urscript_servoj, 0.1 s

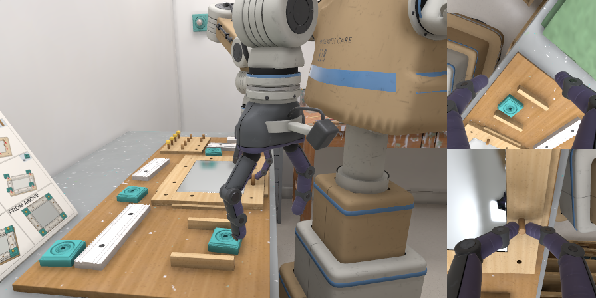R joints 94 -4 -111 105 -69 -3 35, 278 -48 60, 0 0 -100, -96 29 0, 5, tips 0 -10 145, 0 11 146. L joints 118 51 -120 114 -75 12 -5, 356 349 170, 0 0 -100, 91 41 0, 80, tips 0 48 146, 0 -48 146. Torso joints 524. Base. Camera 465 691 374, -14 -94 -30, -99 16 -3
servoj([1.6349, -0.0783, -1.9417, 1.8297, -1.1983, -0.0503, 0.6104]) # right
rq_move(246) # right
set_thumb([0.000, -0.010, 0.145]) # right
set_index([0.000, 0.011, 0.146]) # right
servoj([2.0660, 0.8816, -2.0954, 1.9895, -1.3139, 0.2127, -0.0957]) # left
rq_move(94) # left
set_thumb([0.000, 0.048, 0.146]) # left
set_index([0.000, -0.048, 0.146]) # left
set_torso([0.524])
set_base([0.000, 0.000, 0.0000])

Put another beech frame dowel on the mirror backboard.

servoj([1.6189, -0.0797, -1.9535, 1.8181, -1.1896, -0.0657, 0.6003]) # right
rq_move(255) # right
set_thumb([0.000, -0.006, 0.143]) # right
set_index([0.000, 0.003, 0.143]) # right
rq_move(93) # left
set_thumb([0.000, 0.049, 0.146]) # left
